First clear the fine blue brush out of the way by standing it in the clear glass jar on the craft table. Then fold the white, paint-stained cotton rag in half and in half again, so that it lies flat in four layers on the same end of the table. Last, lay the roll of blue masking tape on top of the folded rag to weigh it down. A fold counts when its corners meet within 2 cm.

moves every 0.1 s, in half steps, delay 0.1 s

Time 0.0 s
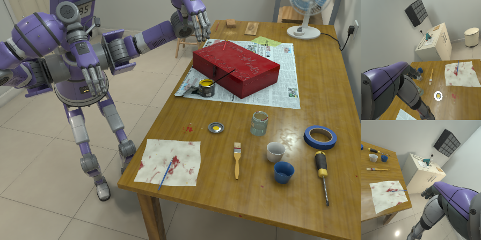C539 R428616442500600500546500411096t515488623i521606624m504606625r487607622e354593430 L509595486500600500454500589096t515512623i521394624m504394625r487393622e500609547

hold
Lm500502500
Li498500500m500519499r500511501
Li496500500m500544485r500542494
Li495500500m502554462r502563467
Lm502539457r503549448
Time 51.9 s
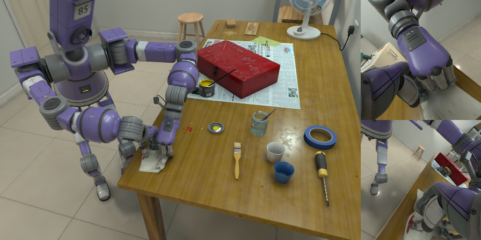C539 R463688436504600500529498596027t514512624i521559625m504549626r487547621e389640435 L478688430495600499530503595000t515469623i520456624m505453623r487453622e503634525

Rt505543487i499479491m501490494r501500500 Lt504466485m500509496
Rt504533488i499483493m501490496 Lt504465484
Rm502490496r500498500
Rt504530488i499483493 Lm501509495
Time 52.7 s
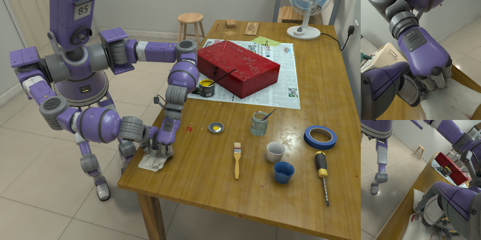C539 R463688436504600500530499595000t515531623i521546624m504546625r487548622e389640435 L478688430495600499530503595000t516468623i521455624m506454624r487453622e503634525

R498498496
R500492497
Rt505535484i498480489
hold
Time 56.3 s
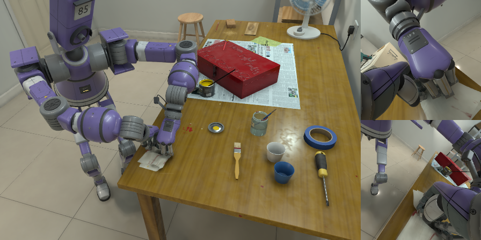C539 R463688437504600500530499595000t516547619i520553623m504557624r487555621e389640435 L478688430495600499530503595000t516468623i521454624m506454624r487453622e503634525

Ri500485494m500492497r500499500
Rt504522488i500484493m500491496r500498500
Rm500490496
Rt504522488i500483492r500498500
hold
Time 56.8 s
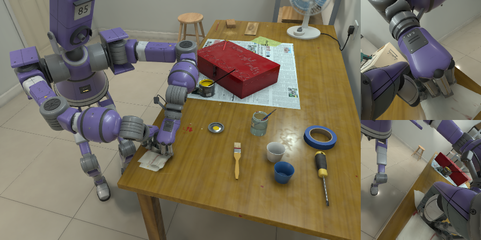C539 R463688437504600500530498595000t514547619i517554624m503556624r487553621e389640435 L478688430495600499530503595000t516468623i521454624m506454624r487453622e503634525

Rt505523488
Ri501482492
Rm502490496r500499500
hold
Rt505524487i500481491m501489495
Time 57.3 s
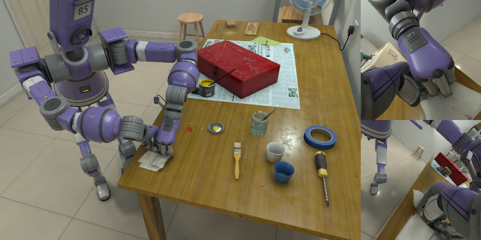C539 R464688437504600500530498595000t515547620i520554624m504557625r487552621e389640435 L478688430495600499530503595000t516468623i521454624m506454624r487453622e503634525

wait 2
R498488499t504523487 Lt504466485
R498462496t503514493i500489495m501495497r500505501e498474496 Lt503473490i499511494m498503498r500494501
R498434493499506502500t501490502i501507500m501509500r499517502e493458492 Lt500495499i501489502m499486502r499480502e503496500
R494426488498512503500t500470504i501517501m501517500r500526501e488454489 Lt499516502i501472502m499472503r499471501
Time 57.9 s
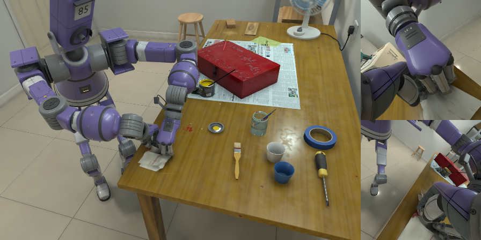C539 R463683436504600500530499595000t515548620i520555625m504557625r487555622e388636434 L478688430495600499530502595000t515467623i520453624m505452624r487449622e503634525

R491448478495522506500t500465504i501522501m500522501r501519499 Lt500523502i501472502m499470502r500473500
R488476469491532508500t500476502i500519501 Lt500525501i500474500m499474500r501486498
R486494465490536510500i500510500r500506499 Lt499522499i500478497m499480498r501494498
R485496464490536510500 Lt499519500i500487498m500487499
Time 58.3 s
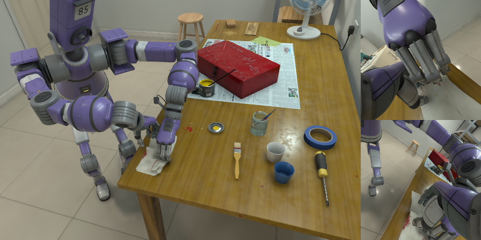C539 R461674432499600495546505588049t515515624i521578626m504579625r488577622e383630430 L478688430495600499530503595044t516480624i521423625m504420625r487420622e503633525

R485500466490536510500t500499500 Lt499516500i500498501m500500501
R486502465490536510500 Lt500506500i500504501m500501501r500501500
R488504466490536510500 Lt501485499i500512500m500505500
R490508467490536510500e483482492 Lt502468495i500518498m500508499
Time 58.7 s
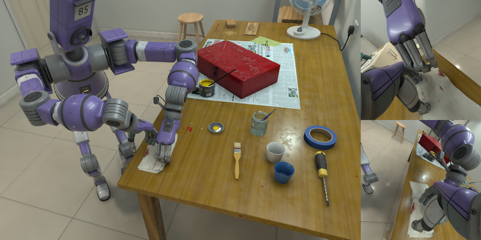C539 R457673424490599490567515573052t515513624i521580625m504580625r487581621e378628427 L478688430495600500530502595060t515491623i521417625m504415625r487419621e503633525

R491514468490536510500e486480495 Lt503460491i500519497m500510499r500501500
R493516470491534508500e488486496 Lt502474494i500513498m500510499r500505500
R498514483495522506500 Lt500495500i500505500m500509501r500510500
Lt499507504i500501501r500511500
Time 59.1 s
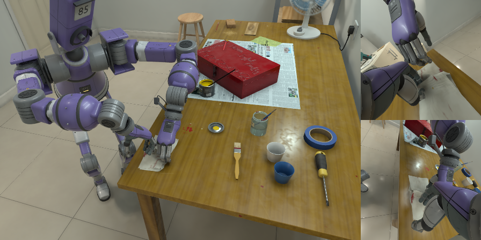C539 R455676418480597487581524554052t515513624i521580625m504580625r487581621e376625426 L478688430494600499530503595009t518455617i521437623m504425623r487423622e503633525

R501502498500502500500 Lt498509504i500499501r500509500
L502506504t499508503m500503501r500506500
R500500500 L502486504t499507502i500498501
L501464506t499506502i500497501
